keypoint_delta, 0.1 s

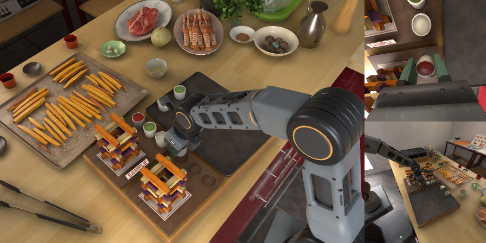R -13 809 570, -19 96 18, 69 1 72, 40. Camera 930, 0 78 63, 100 1 0

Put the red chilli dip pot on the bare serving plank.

R500501500503500503497500497
